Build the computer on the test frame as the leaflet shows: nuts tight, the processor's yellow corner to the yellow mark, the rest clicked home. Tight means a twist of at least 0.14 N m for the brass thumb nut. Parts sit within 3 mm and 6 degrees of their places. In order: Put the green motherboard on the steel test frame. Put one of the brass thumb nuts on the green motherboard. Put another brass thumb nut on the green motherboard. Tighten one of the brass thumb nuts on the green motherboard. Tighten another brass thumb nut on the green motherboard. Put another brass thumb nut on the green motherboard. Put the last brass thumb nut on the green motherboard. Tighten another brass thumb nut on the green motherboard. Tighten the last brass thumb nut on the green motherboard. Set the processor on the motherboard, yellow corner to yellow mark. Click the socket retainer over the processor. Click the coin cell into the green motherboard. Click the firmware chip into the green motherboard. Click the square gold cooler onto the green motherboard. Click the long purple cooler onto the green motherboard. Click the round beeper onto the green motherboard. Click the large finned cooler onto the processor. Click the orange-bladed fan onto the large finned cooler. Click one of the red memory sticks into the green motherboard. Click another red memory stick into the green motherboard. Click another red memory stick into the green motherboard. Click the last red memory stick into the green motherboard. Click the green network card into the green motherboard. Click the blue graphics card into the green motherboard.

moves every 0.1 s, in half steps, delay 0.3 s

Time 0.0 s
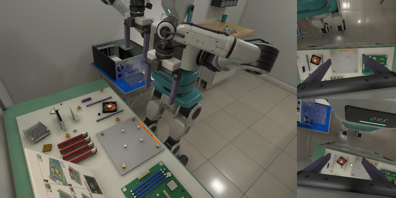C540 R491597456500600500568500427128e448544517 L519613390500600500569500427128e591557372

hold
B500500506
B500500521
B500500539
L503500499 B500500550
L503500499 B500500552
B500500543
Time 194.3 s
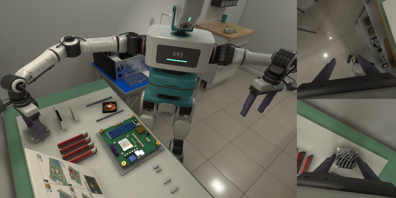C540 R381670380499600500418499557090e413592448 L627631391500600500405500469090e680589438

R500500500500500500490
R500500500500500500490
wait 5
R500488500
R504474500500498500500
R523450496500492500500
R545432495500484500500
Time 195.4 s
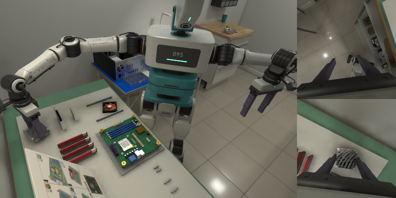C540 R381669380499600500418499557079e413591448 L627631391500600500405500469090e680589438

R559418492500480500500
R568416491501478498500e500468511
R582434490501474498500
R595456489501468498500
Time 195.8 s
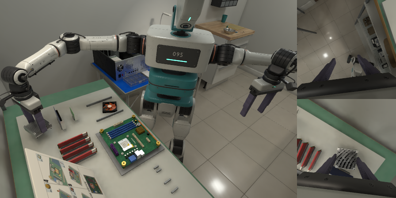C540 R389656379499600500412499548079e412587452 L627631391500600500405500469090e680589438

R605478486501464498500
R608492483501464498500
R610504484500462500500
R610510484500462500500
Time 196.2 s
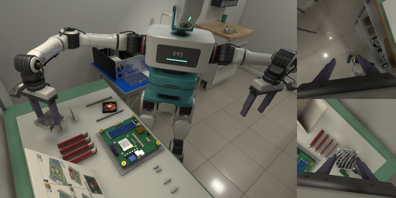C540 R409645377499600500404500527079e412583452 L627631391500600500405500469090e680588438

R609514486501464498500e514492465
R609516486501464498500e518488462
R609514486500462500500
R610514484500462500500
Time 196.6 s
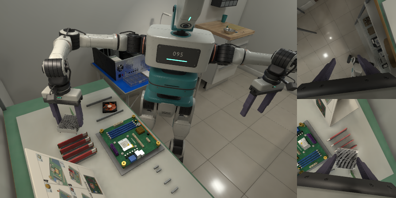C540 R433647373499600500400499499079e414582446 L627631391500600500405500469090e680588438

R610516484501464498500
R609516486501464498500
R607514485500462500500
R606516484498462499500e545496443
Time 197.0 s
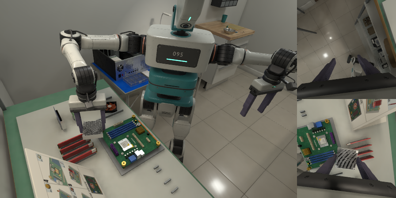C540 R454651370499600500403499474079e418581438 L627631391500600500405500469090e680588438

R596524487499468497500e545502447
R580532489501474498500e542506454
R546532493500484500500e526510472
R514526497
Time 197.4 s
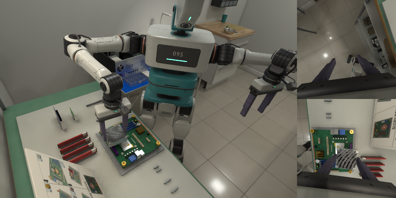C540 R478655367499600500415499448079e427581425 L628631391500600500405500469090e680588438

R499514502
hold
hold
hold
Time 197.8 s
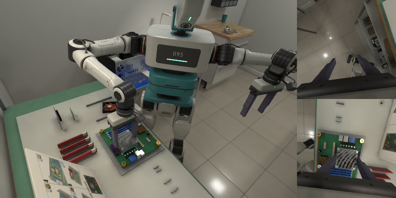C540 R486661366499600500420499440079e434583418 L627631391500600500405500469090e680588438

hold
R499500502499502497500
R499500502497502497500
R499502502
R499506502
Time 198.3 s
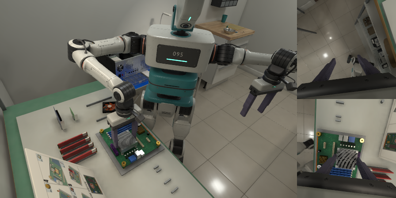C540 R486661366500600500420500440079e433583419 L628631391500600500405500469090e680588439

R499508502
R500508500
R500504500
hold
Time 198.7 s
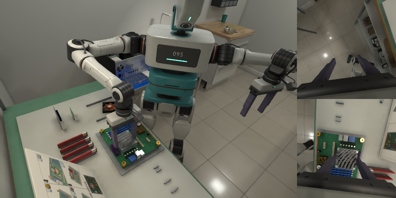C540 R486663366501600499419500441079e432584419 L628631391500600500405500469090e680588439

hold
R500510500
R499518502
R499528502
R499534502
R499536502
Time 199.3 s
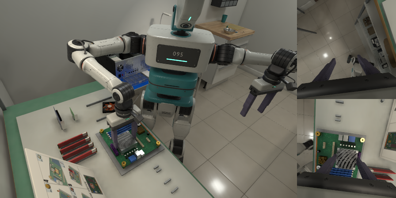C540 R486663366501600499419500441079e432584419 L628631391500600500405500469090e680588439

hold
hold
R499518502
R500504500
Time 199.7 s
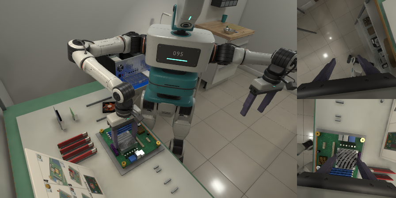C540 R486663366501600498419499441079e432585419 L628631392500600499405500469090e680588439

R500500500
R500500500501500498510
R500500500501500498506
hold
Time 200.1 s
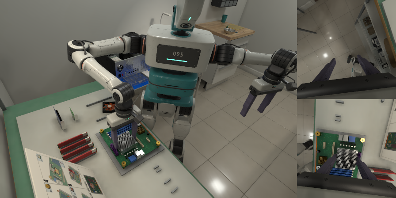C540 R486663366501600498420500441079e432585419 L627631391500600500405500469090e680589439

hold
hold
hold
hold
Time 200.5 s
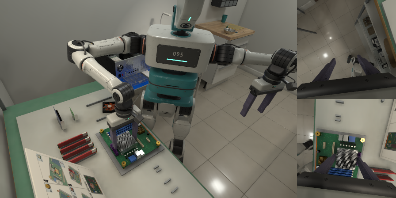C540 R486663366501600499420500441085e432585419 L627631391500600500405500469090e680588438

hold
R500486500
R500472500
R500466500
R500466500
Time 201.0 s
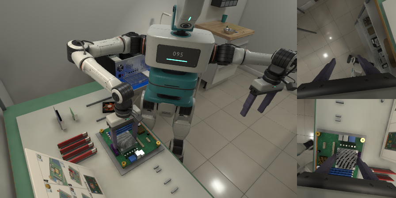C540 R486663366501600499420500441085e432585420 L627631391500600500405500469090e680588439

R500466500
R499468502
R500482500
R500494500
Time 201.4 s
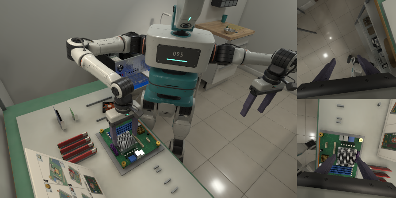C540 R486655366502600499420500441085e432581420 L627631391500600500405500469090e680588439

hold
hold
B500500496
B500500484
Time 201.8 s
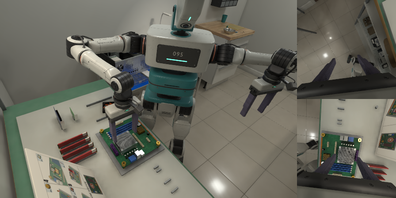C540 R486652366502600499420500441085e432580421 L627631391500600500405500469090e680588439

B500500467
R497500501 L498500499 B500500451
L496500499 B500500440
R497500501500502500500 B500500435
B500500435
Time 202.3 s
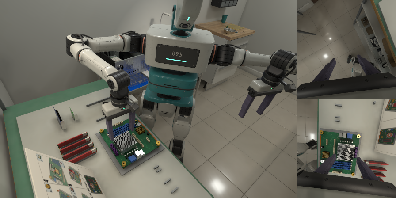C540 R479652371501600499416500446085e427580431 L621631386500600500403500475090e676588427

B500500441
B500500453
B500500468
R503500499 B500500485
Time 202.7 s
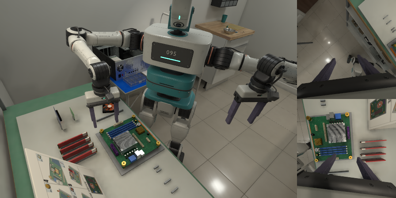C540 R458652387501600498406500465085e420580456 L601631373500600500400500495090e663588402

R503500497502498501500 L504500501
hold
hold
hold
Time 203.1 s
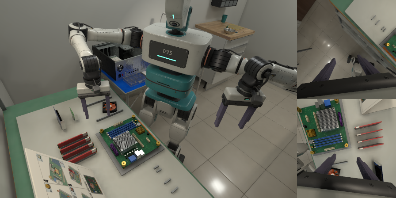C540 R451652394501600498404501472085e419580463 L593631369500600500400500503090e659588396

R505506536500502500505
R509512575500504500500
R509520596500506500500
R509528601502508501500
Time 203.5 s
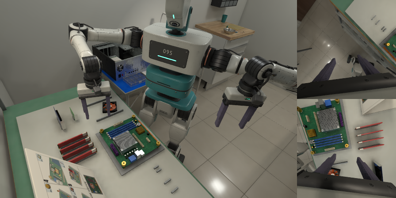C540 R452652394501600499404500471085e418580465 L593631369500600500400500503090e659588396

R513534602503508499500
R512536600503506499500
R510538593503506499500e489516569
R510538577e495512556
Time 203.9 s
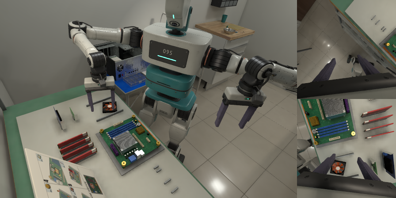C540 R454657415500600499403500476090e412584481 L593631369500600500400500503090e659589396

R505532545502502501500
R500526515
R499516502
R499506497
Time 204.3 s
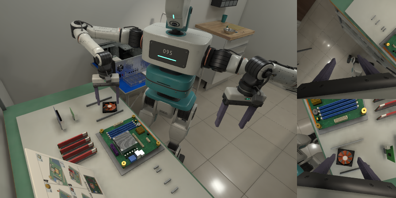C540 R456665434501600499402500480090e411587493 L593631369500600500400500503090e659588396

hold
hold
hold
R502508501
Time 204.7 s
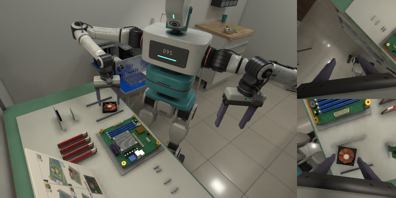C540 R456668434500600500402500480090e411588493 L593631369500600500400500503090e659588396

R503518499501502498500
R501528498
R498530499500500500500
R499520502
R500508500
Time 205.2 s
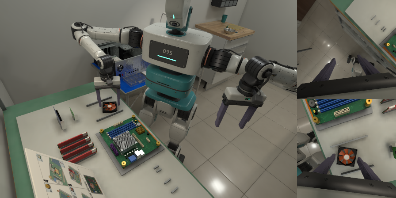C540 R456671434501600500402501481090e411589492 L593631369500600500400500503090e659588396

hold
hold
R500500500500500500460
R500500500500500500460
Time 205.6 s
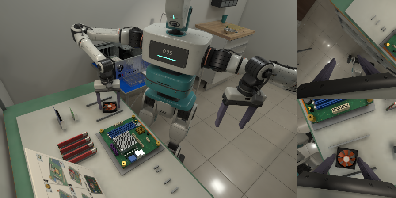C540 R456674434501600500402501481090e411590492 L593631369500600500400500503090e659588396

R500500500500500500460
R500500500500500500460
R500500500500500500490
R500500500500500500490
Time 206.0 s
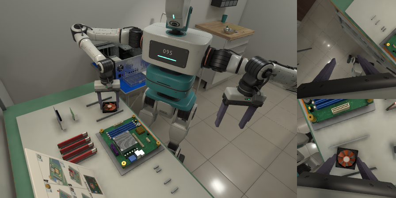C540 R456674434501600500402501481079e411590492 L593631369500600500400500503090e659588396

R500500500500500500490
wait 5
R500484500
R501466496
R513456473500494500500
R525454443500490500500
R534460421502486501500
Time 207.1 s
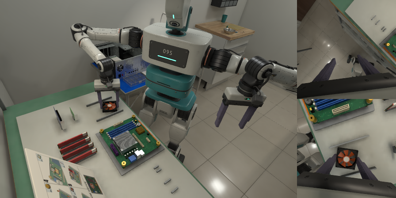C540 R456672434501600500402501481079e411590492 L593631369500600500400500503090e659588396

R538464412500482500500e524474402
R539468408498482499500e531472407
R540468406497482501500e536480411
R542470407497482501500e542490413
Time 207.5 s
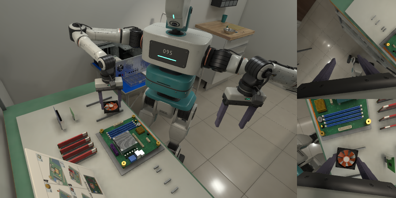C540 R463662418501600501404501470079e414584474 L593631369500600500400500503090e659588396

R542472407500482500500e549486416
R541472404498482499500e554490420
R541474404498482499500e558492426
R540486406498482499500
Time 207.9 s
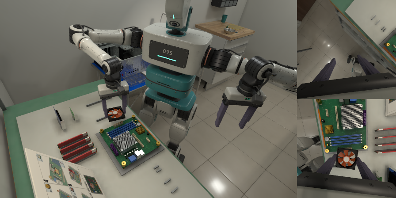C540 R472655398500600501409501458079e424580454 L593631369500600500400500503090e659588396

R541496404497482501500
R539506410497484501500
R531512422497486501500
R519520454
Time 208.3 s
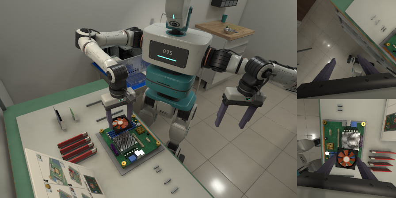C540 R482652377501600502416501445079e438580438 L593631369500600500400500503090e659589396

R504524484
R496516499
hold
hold
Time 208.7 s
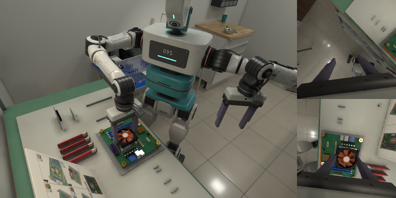C540 R486656366500600501420501440079e448583430 L593631369500600500400500503090e659589396

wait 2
R500502500
R500504500500498500500
R500508500
R500510500
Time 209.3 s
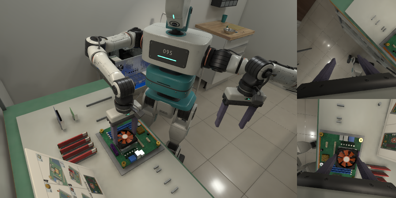C540 R486656366500600501420500440079e447584430 L593631369500600500400500503090e659589396

R500510500
R500508500
hold
R500502500
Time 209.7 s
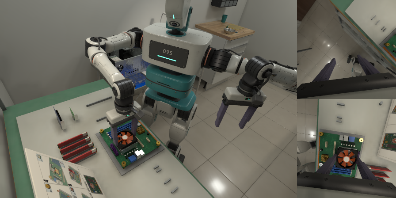C540 R486658366500600501420501440079e447585430 L593631369500600500400500503090e659589396

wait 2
R500510500
R499518502
R499528502500500500500
R499534502
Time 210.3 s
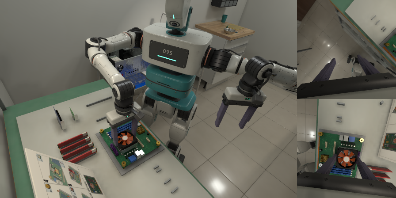C540 R486659366501600500420501440079e447585430 L593631369500600500400500503090e659589396

R499536504
hold
hold
R499518502
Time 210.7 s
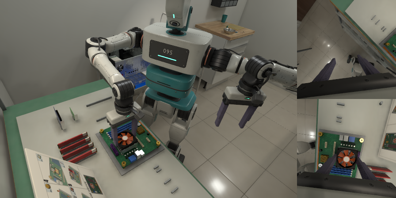C540 R486659366501600499420500440079e447585430 L593631370500600499400500503090e659588396

R499504502
R499500502
R499500502500500500510
R499500502500500500506
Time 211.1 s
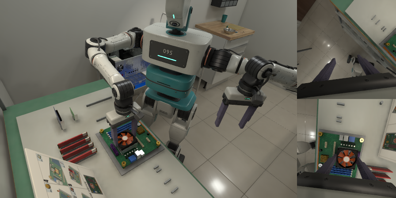C540 R486659366501600500420501440079e447585431 L593631369500600500400500503090e659589396

hold
hold
hold
hold
hold
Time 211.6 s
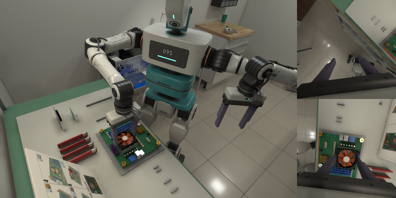C540 R486659367501600500420501440086e447585431 L593631369500600500400500503090e659589396

hold
R500486500
R500472500
R500464500
R500466500
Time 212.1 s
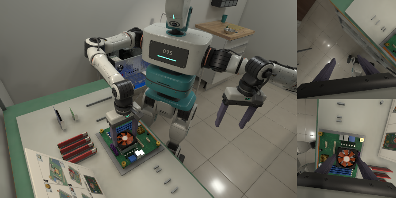C540 R486658367501600500420501440085e446585431 L593631369500600500400500503090e659589396

R500466500
R500468500
R500480500
hold
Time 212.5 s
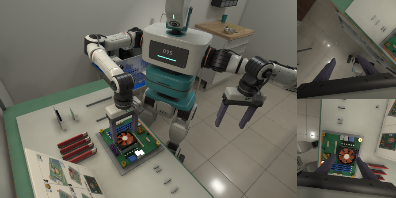C540 R486650367501600500420501440085e447581431 L593631369500600500400500503090e659589396

hold
hold
B500500505
B500500518
R503500499 L502500501 B500500536
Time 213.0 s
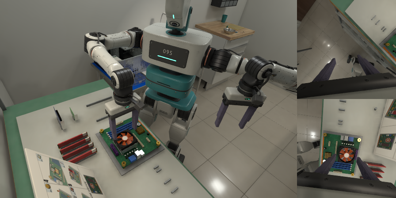C540 R486648367501600500420501440085e447580431 L593631369500600500400500503090e659589396

B500500551
B500500559
L502500501 B500500559
R500502500 B500500553
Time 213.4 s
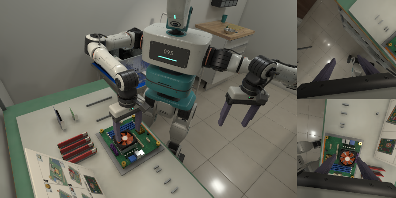C540 R495648362501600500425501434085e452580422 L601631373500600500400500495090e667589407

B500500540
L498500499 B500500522
R496500499500500500500
R496500500 L496500499
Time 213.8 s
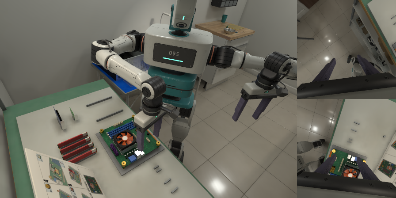C540 R516648355501600500437501422085e463580407 L619631384500600500402500478090e676589428

hold
hold
hold
R464498498500482500477
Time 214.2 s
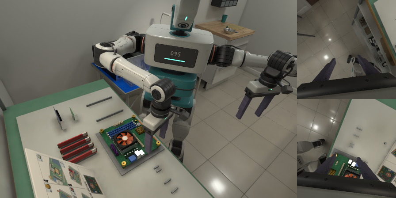C540 R518648355501600501439501421085e463580406 L620631385500600500403500476090e677589428

R424498495500464500460
R403500493500452500460
R397502493499448502460
R395504494499448502460
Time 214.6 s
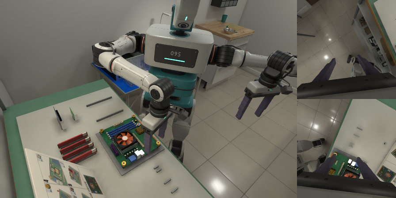C540 R513648354500600500446501416085e458580408 L621631385500600500403500476090e677589428

R395504494500446500460
R395504494500446500470
R395506492499446502500
R397516493499448502500
